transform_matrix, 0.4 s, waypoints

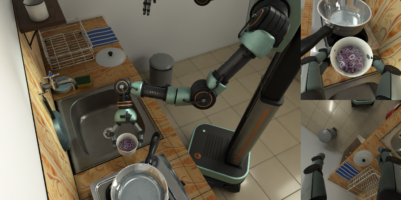R 657 -237 1163, 0 0 -100, 0 100 0, 126, tips 0 -75 146, 12 74 147, -12 74 147. L 458 590 1014, -31 68 -66, 87 48 9, 76, tips 0 49 146, 12 -46 147, -12 -44 147. Camera 208 1015 1866, 22 -61 -76, -94 -34 0
right matrix: -1.000 0.000 -0.002 0.657 0.000 1.000 -0.001 -0.237 0.002 -0.001 -1.000 1.163; gripper: 0.126; thumb: 0.000 -0.075 0.146; index: 0.012 0.074 0.147; middle: -0.012 0.074 0.147
left matrix: -0.380 0.871 -0.311 0.458 0.549 0.483 0.683 0.590 0.745 0.089 -0.661 1.014; gripper: 0.076; thumb: 0.000 0.049 0.146; index: 0.012 -0.046 0.147; middle: -0.012 -0.044 0.147

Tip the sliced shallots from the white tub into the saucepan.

right matrix: -1.000 0.000 -0.001 0.657 0.000 1.000 -0.001 -0.238 0.001 -0.001 -1.000 1.162
left matrix: -0.467 0.833 -0.296 0.456 0.518 0.529 0.672 0.634 0.716 0.161 -0.679 1.064; gripper: 0.062; thumb: 0.000 0.037 0.146; index: 0.012 -0.035 0.146; middle: -0.012 -0.034 0.147
